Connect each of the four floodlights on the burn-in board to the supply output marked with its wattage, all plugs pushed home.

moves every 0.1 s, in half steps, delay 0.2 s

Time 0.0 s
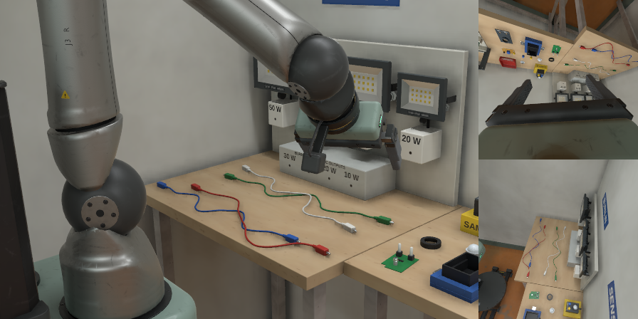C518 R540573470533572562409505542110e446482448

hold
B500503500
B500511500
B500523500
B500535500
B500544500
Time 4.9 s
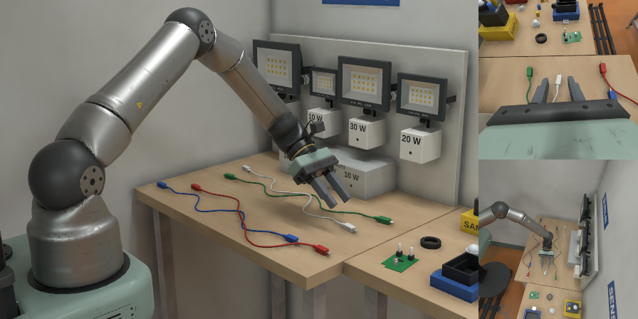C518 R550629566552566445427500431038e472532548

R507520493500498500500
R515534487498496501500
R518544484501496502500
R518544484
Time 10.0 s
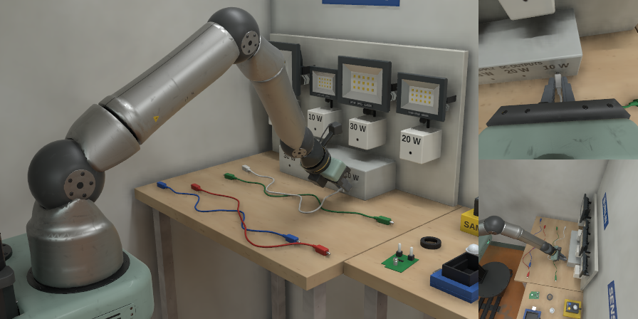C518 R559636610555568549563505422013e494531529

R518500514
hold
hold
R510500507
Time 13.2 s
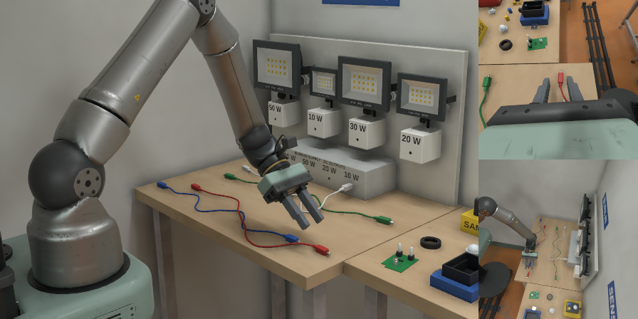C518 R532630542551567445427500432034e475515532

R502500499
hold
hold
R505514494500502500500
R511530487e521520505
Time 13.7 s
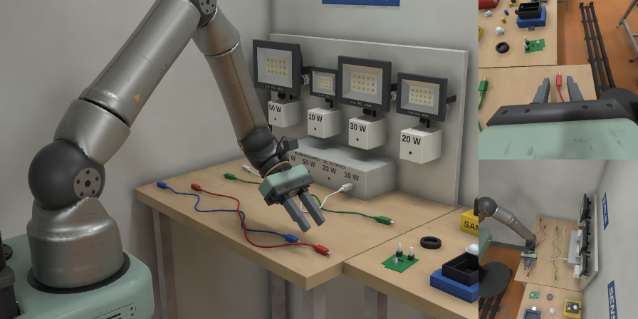C518 R532630539550567444425500434034e475515532

R516544484
R517548483
R513536488
R506520495500502500500
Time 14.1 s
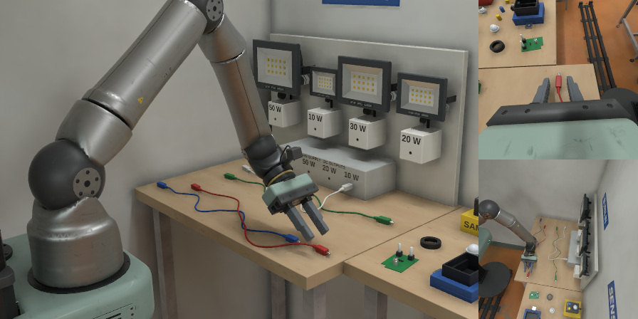C518 R534635538549566444425500434034e479519533

R502508499
hold
hold
R498500501500498500466
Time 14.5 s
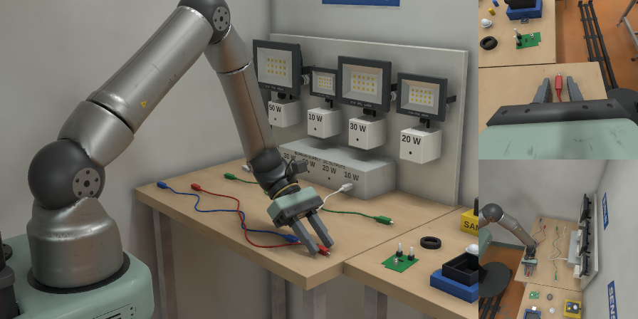C518 R536642535549566443424500435034e481523535

hold
R500500500500500500500
hold
hold
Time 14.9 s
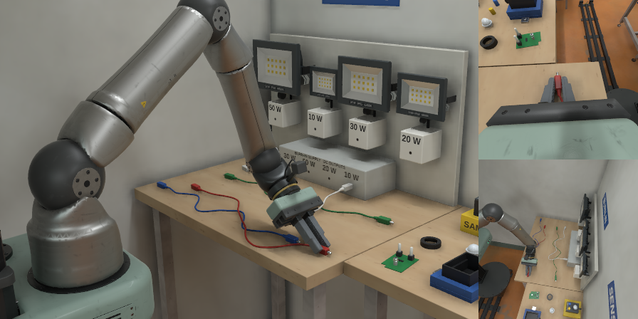C518 R536642535549566444425500434013e481523535

hold
R498492501
R499482506500498500500
R499470526500488500500
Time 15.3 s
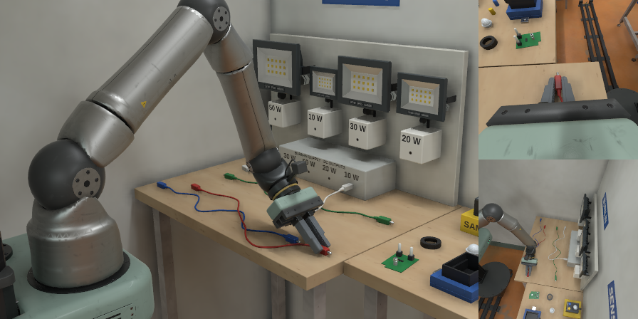C518 R536642535549566443424500435013e481523535

R498464548502478499500
R494464573503468500500
R491468593503460500500
R490478606504456499500e475488506
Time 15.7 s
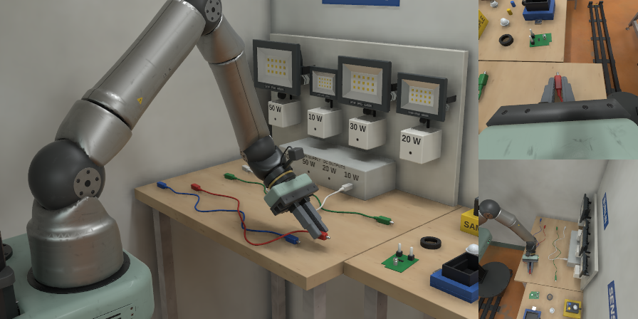C518 R535635543555567450433501426013e477519534

R488488610504456499500e483498510
R489498611504454499500
R486502614504452499500
R486504614504454499500
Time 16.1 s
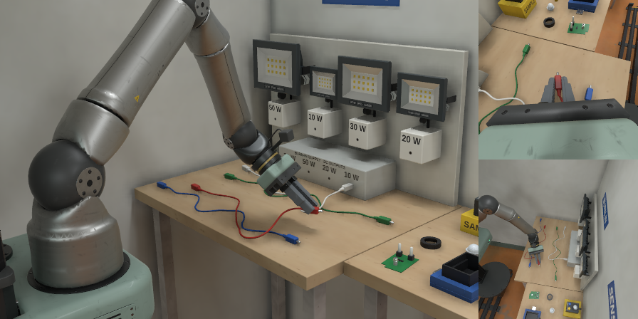C518 R534631566568568473460503408013e472516536

R486504614506454501500
R486504614506452501500
R485502612504454499500
R483502613504454499500
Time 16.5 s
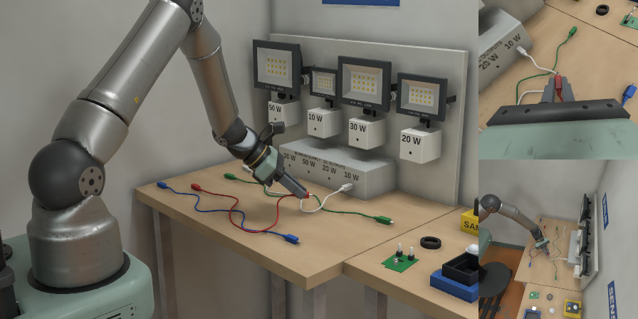C518 R531632592573568500495506400013e468519541

R483504613506452501500
R485506609506452501500
R488510603506454501500
R496518584506456501500
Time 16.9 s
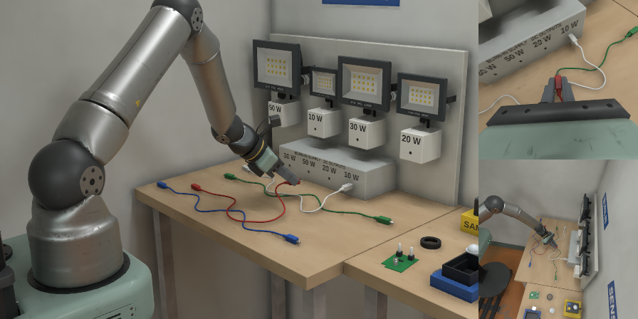C518 R527632617568568528530509405013e468523545

R509526560504460499500
R517524537504472499500
R518516522503484500500
R513508511501492502500
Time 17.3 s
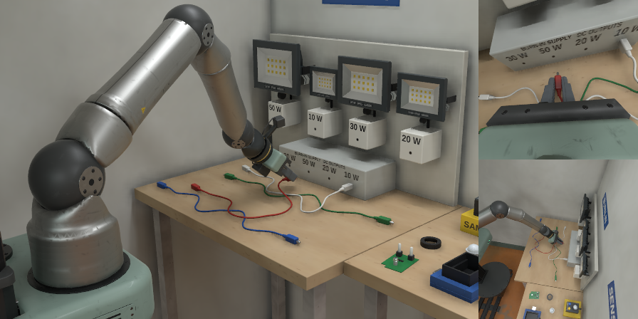C518 R528636633556566549558511419013e472530547

R508502504
R504500502
hold
hold
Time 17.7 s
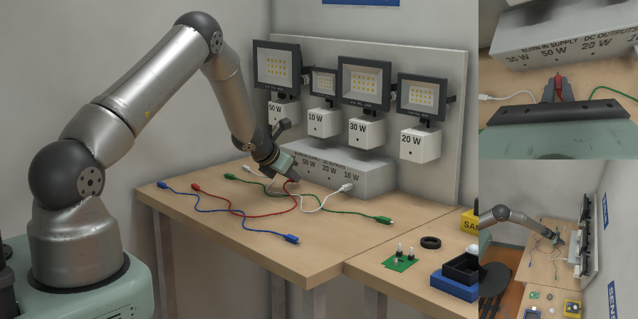C518 R530638636553566553562512422013e476533546

hold
R509494506
R517490513
R519492516
R519496516
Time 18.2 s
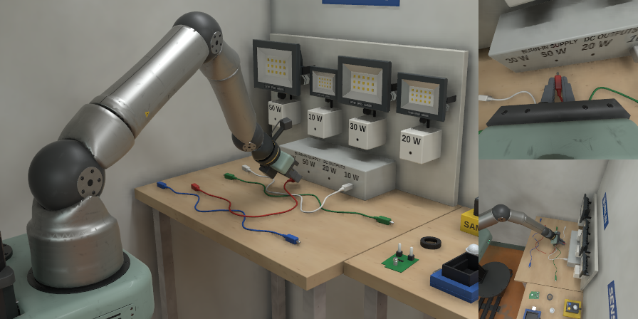C518 R531637636553566553562512422013e476534547

R518496514
R514498512
R513500511
R515502511
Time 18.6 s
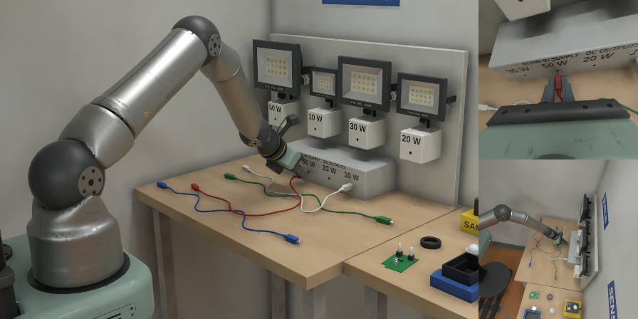C518 R535636640553566553562512422013e475536549

R517502513
R519500516
hold
hold
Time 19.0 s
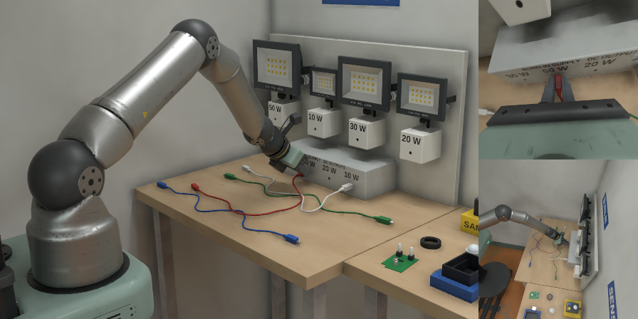C518 R537636641553567552562512422013e474538550

hold
R506502505
R501502502502500496521
R500502500
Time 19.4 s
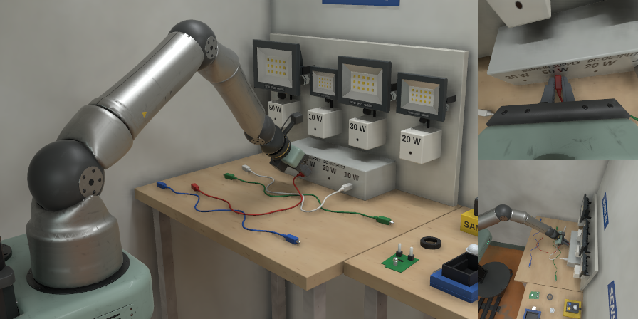C518 R537636641553567552562512422013e474538551

hold
hold
R499498498
R496492495
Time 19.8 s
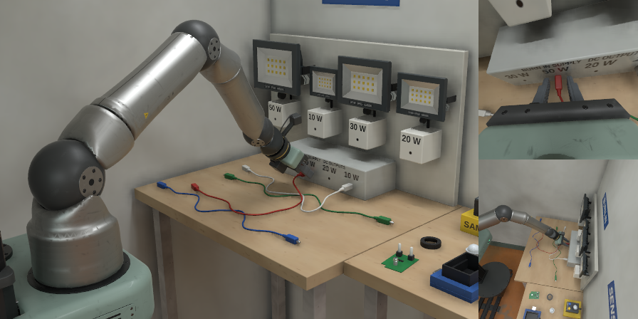C518 R537636641554566553562512422034e475538550

R491486491
R483478487500494500500
R474472482500484500500
R469470481502472499500
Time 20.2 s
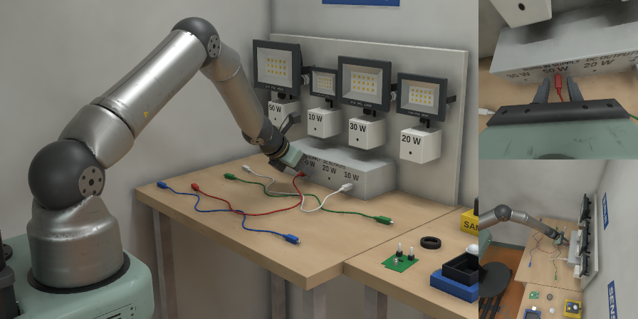C518 R536635640554566553562512422034e475536549

R466476483500460497500
R462480485500450497500
R459482490500446497500e588508414
R457486502502446496500e582528426
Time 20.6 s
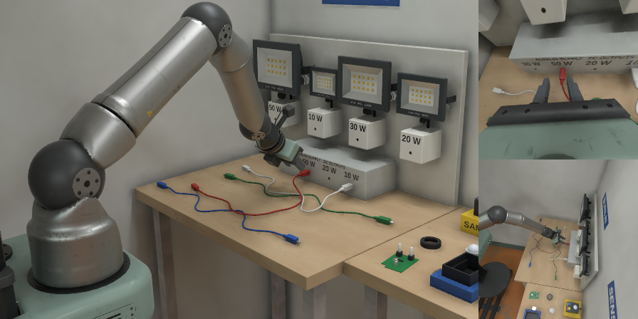C518 R529629637543565563576511436034e483529538

R454492516502446496500e566540448
R449500522502446496500
R447502526503446498500
R448504527502446496500
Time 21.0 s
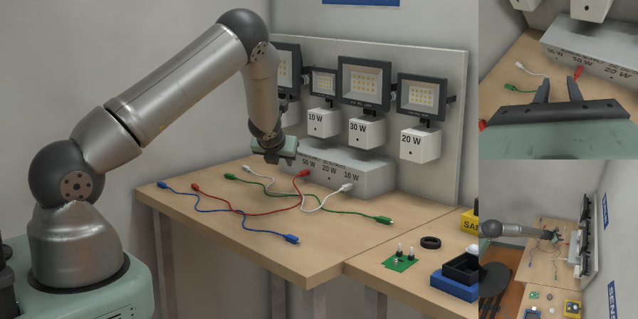C518 R520626637517564575595508471034e499533523

R447504526502446496500e502530520
R447504526500446497500e490524534
R449504525500446497500e482522543
R449508522502446496500e474524553
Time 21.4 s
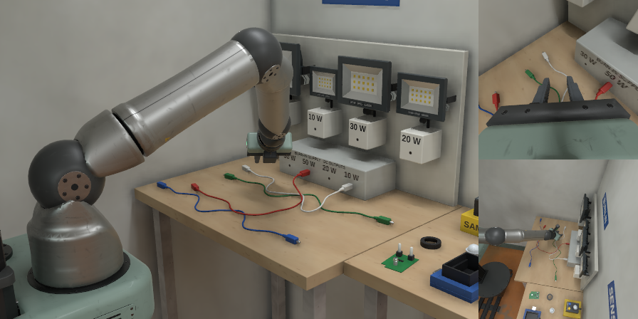C518 R510626642492563577600505507034e503540523

R450510519502448496500e469530559
R452512520500450497500e463536561
R456514517500454497500e462540560
R464510516502466499500e468536548
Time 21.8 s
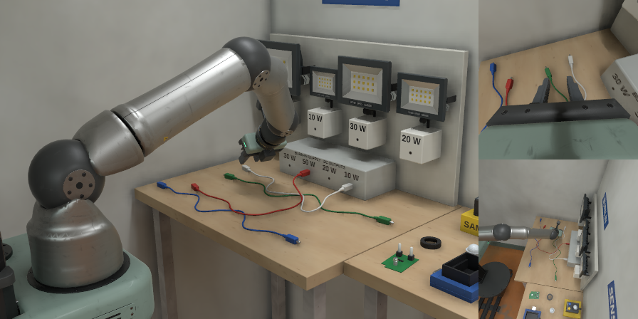C518 R497628648460563566586502550034e498546534

R475506513502480499500e476524532
R484504509e482508520
R492502506500498500500
hold
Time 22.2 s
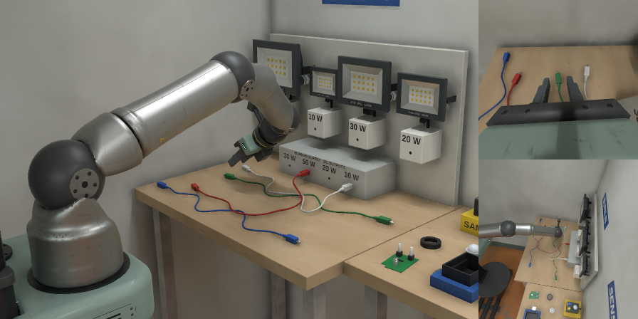C518 R490630651445564554570500571034e491553544

hold
R500500500
hold
R498502501
R494514505
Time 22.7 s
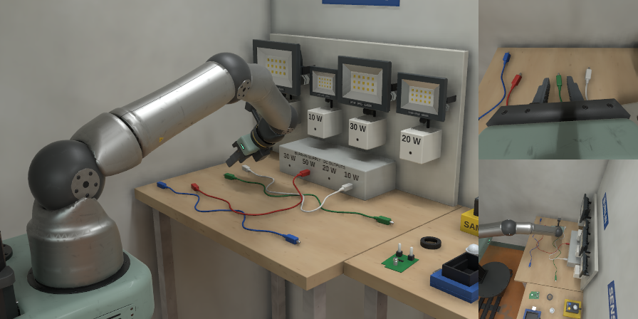C518 R489630652444564554569500572034e490553546

R490528510e483514517
R483542514e473524532
R480546517e474530529
R487536512e487526517
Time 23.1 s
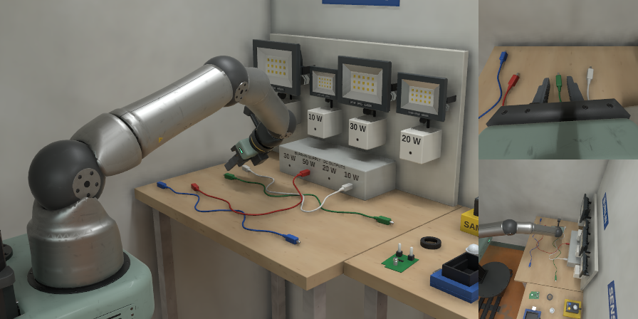C518 R487635654445564554570500572034e488555548

R495520506e497518507
R498508501
hold
hold
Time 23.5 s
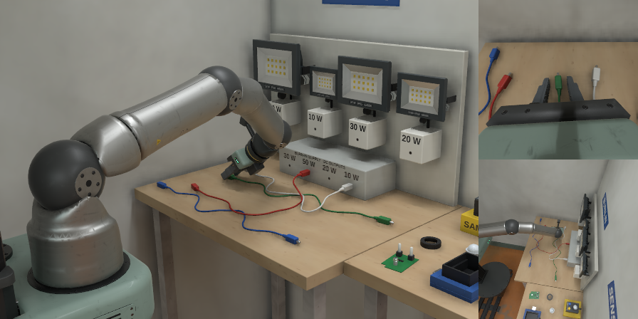C518 R485641656444563554569500572034e485561552

R501500502500500500466
hold
R500500500
hold
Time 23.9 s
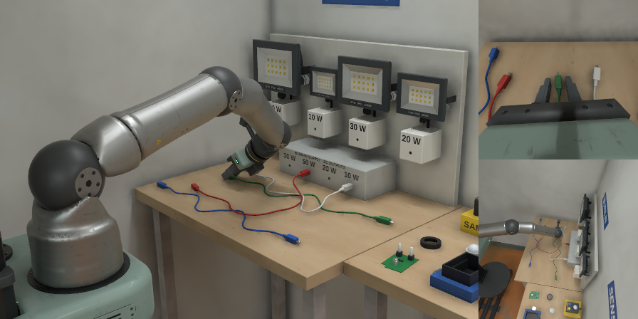C518 R485641656444563554570500572015e485561552

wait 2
R500492500
R502482499500502500500
R506472498500512500500
R513464501500524503500
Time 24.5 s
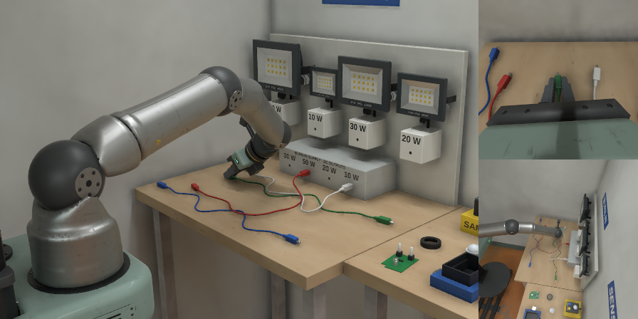C518 R485641656444563554570500572013e485560552

R519464499501536504500
R525468497501544504500
R531476495499548506500e514444461
R535484494499550506500
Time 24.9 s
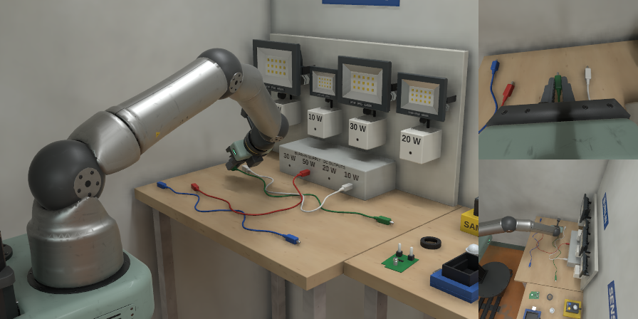C518 R487634656453562563581501559013e486550548

R540494491501550504500
R541500488501550504500
R539508486499546506500e563522447
R534510485498542504500e589562431
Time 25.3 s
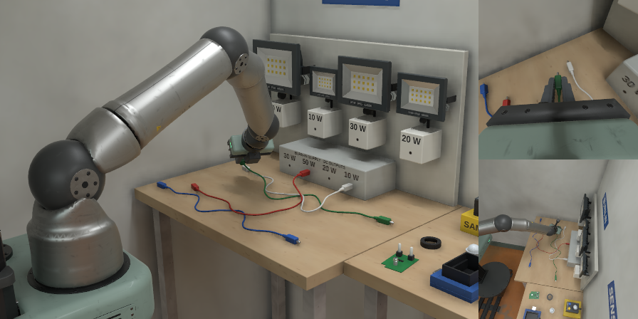C518 R495630654478561576597505525013e489540540

R537504486500542503500e594594425
R544498486501546504500e573598437
R546500489501550504500
R540506491501552504500
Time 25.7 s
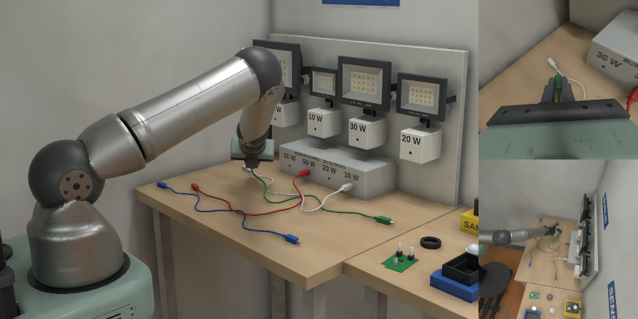C518 R501632651499562579600508495013e506552526

R534510495502552503500
R527516500502552503500
R521520505501550504500
R519520506499548506500
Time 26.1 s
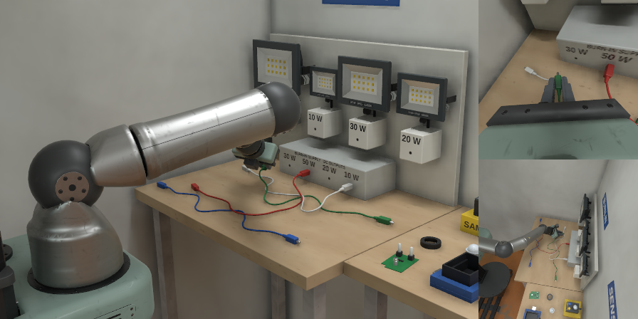C518 R512633648529561573588512454013e511565522

R517516507500540503500
R514510509498526501500
R511506509498514501500
R509502506
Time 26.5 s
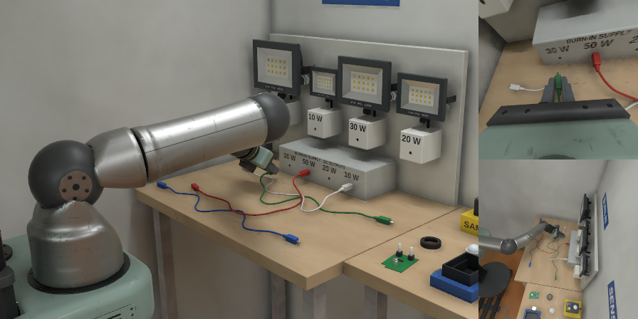C518 R516637649551563559566515427013e506571531

R505500504
hold
hold
hold
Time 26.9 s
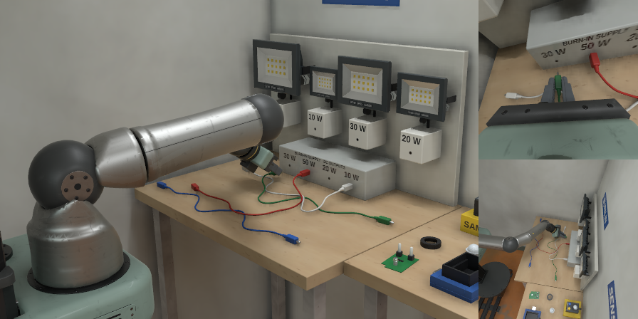C518 R518637651554563555562515423013e504572534

R507494507
R517490513
R521490515
R519494516
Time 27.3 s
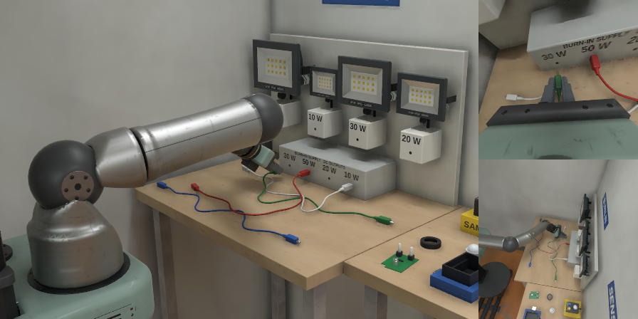C518 R519637652554563556562515423013e504572535

R515498514
R514500512e496512505
R514500512502500499500
R515500514
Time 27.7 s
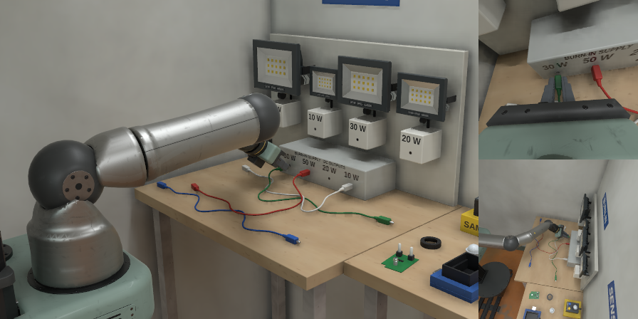C518 R523635655554563555562515423013e503572536

R516500516
R519500516
hold
hold
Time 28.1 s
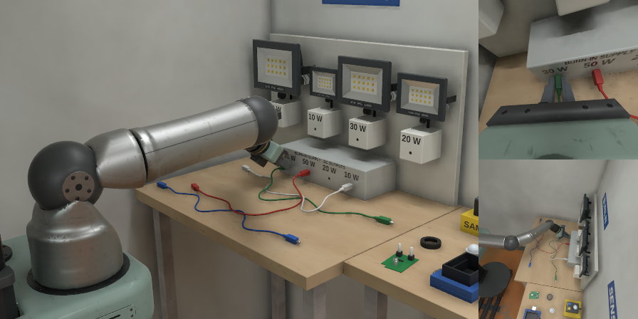C518 R525636656554564555561515422013e502573537

R507500507
R501500502503500498521
R500500500
hold
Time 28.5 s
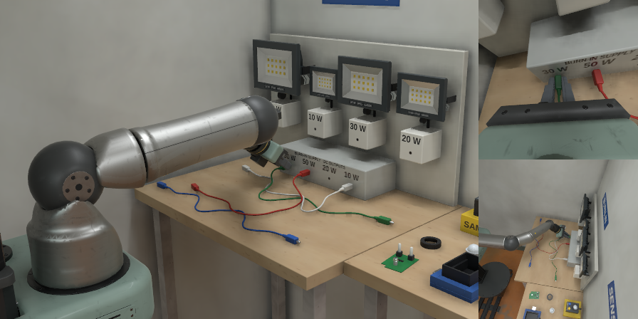C518 R525636656554563555561515423013e502573537

hold
hold
R496494498
R490486493500498500500
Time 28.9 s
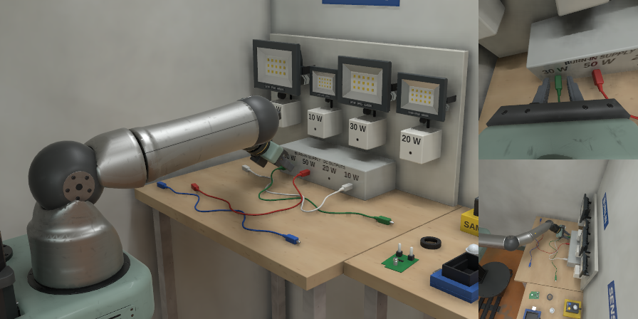C518 R525636656554563556561515423034e502573537

R479476485500494500500
R470468479500488500500
R460466475499476498500e529470455
R450468472499462496500
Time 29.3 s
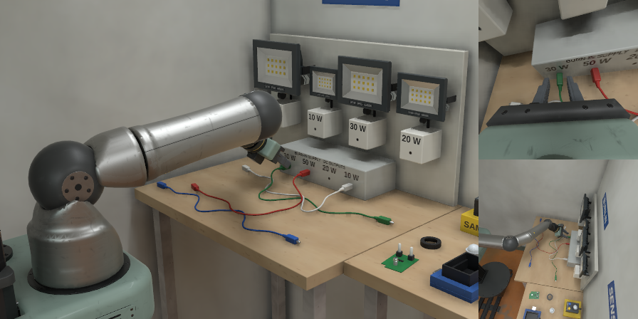C518 R522632654553563557564515425034e503570535

R435478475499454496500
R424486481499450496500
R415496485499448496500
R412502487499448496500
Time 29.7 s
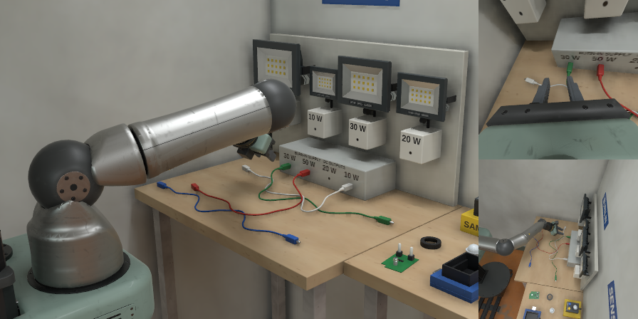C518 R509626648536562570584512446034e509563525

R407504488498448494500
R406504486498448494500
R406504486499448496500
R408504485499448496500
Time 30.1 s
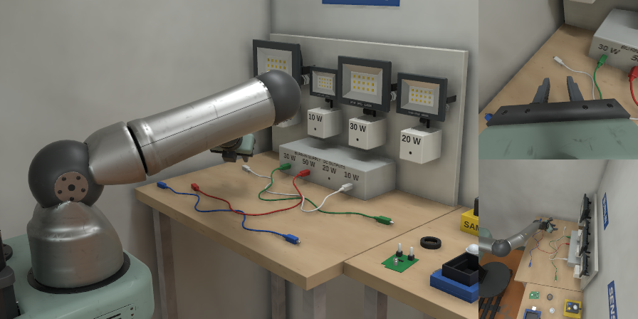C518 R489626646509561578598508483034e511558520

R407506483499448496500
R407506483498448494500
R408508482498448494500
R411508483499448496500
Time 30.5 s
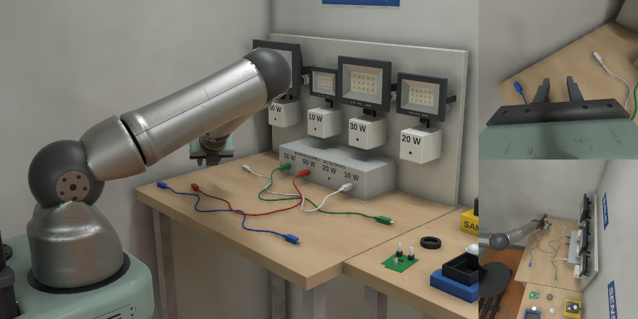C518 R469627642481562576598504522034e507549522

R418510482498452497500e406438558
R424510483498458497500e433472544
R443510489498468497500e456490532
R462506498499480498500e472498523
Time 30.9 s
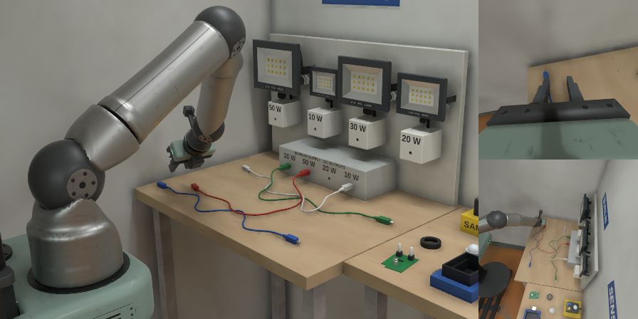C518 R450629639456564563583501556034e488531535

R480504502
R491502504500498500500
R497502502
hold
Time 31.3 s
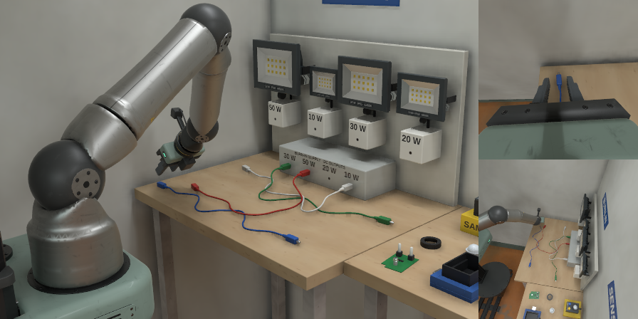C518 R442630639450565557575500566034e481530540

hold
hold
R496514505
R491528511
R484542516
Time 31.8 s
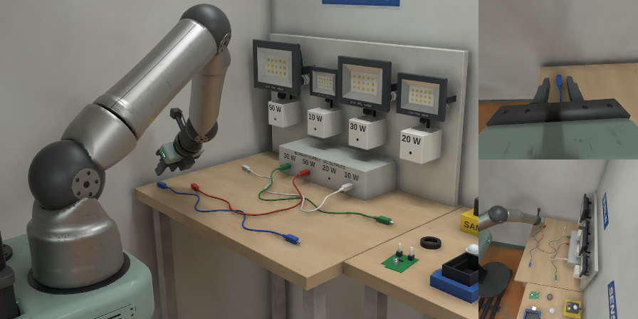C518 R442630639450565557575500566034e481530541

R483546517
R489536513
R496520505
R498508501
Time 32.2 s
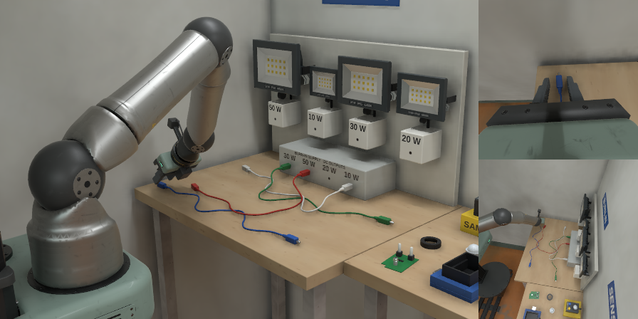C518 R439639642449565557575500566034e481537545

hold
hold
R500500500500500500466
hold
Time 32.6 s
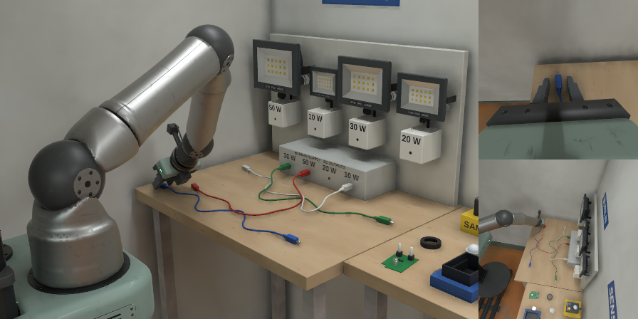C518 R439641643449565557575500566034e482540546

hold
hold
hold
hold
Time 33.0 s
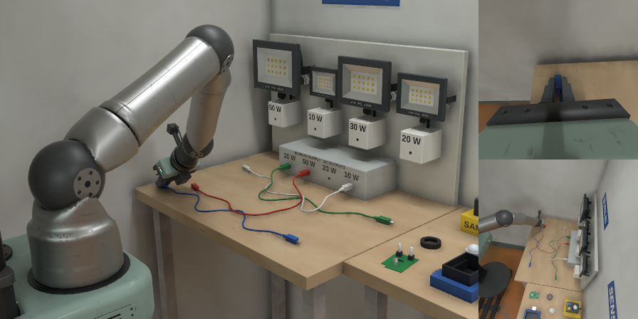C518 R439641643449565557575500566013e482540546

R502490499
R506480498500504500500
R526470496500512500500
R550462491500522500500e534476458
R577462484500534503500
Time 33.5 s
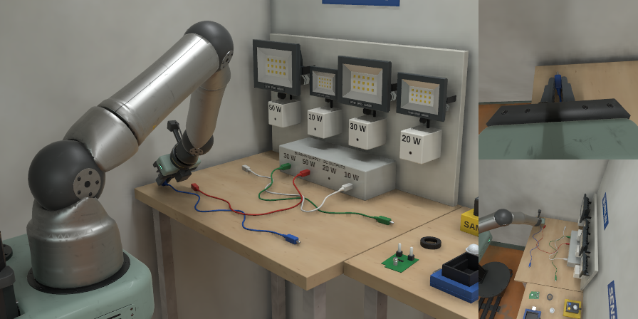C518 R439639643450565558576500565013e481538545

R596468480501542504500
R605482478500546503500
R610490478500546503500e620598396
R613492475502546503500e594600405
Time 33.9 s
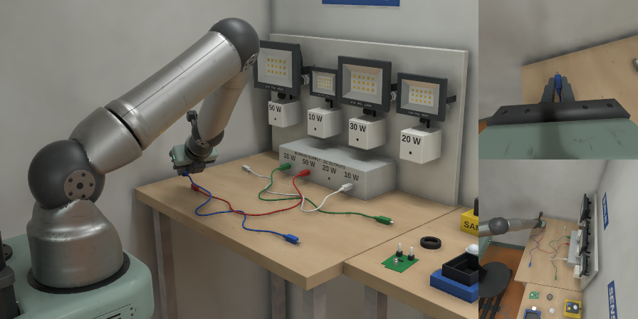C518 R458631639468564569591501541013e494536532

R616496476502548503500
R615502474501550502500
R613504473501548502500
R613504473501548502500
